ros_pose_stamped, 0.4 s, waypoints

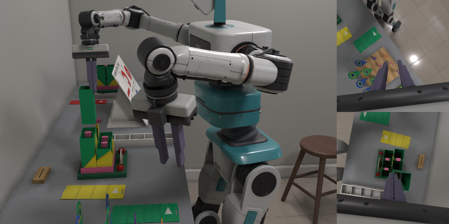R 511 -136 291, 5 25 -97, 98 -21 0, 0. L 408 531 306, -17 -19 -97, -74 67 0, 30. Base. Camera 646 1335 719, -26 -90 -34, -96 28 -2
right_pose: {position: {x: 0.5110, y: -0.1363, z: 0.2914}, orientation: {x: -0.771, y: -0.624, z: -0.099, w: 0.082}}
right_gripper: {position: 0.0003}
left_pose: {position: {x: 0.4079, y: 0.5313, z: 0.3063}, orientation: {x: 0.404, y: -0.905, z: 0.054, w: 0.119}}
left_gripper: {position: 0.0297}
base: {forward: 0.0000, left: 0.0000, turn_left: 0.000}

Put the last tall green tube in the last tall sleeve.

right_pose: {position: {x: 0.5042, y: -0.1404, z: 0.2004}, orientation: {x: -0.771, y: -0.624, z: -0.103, w: 0.080}}
left_pose: {position: {x: 0.4078, y: 0.5314, z: 0.3061}, orientation: {x: 0.404, y: -0.905, z: 0.054, w: 0.119}}
base: {forward: -0.0001, left: -0.0001, turn_left: 0.000}
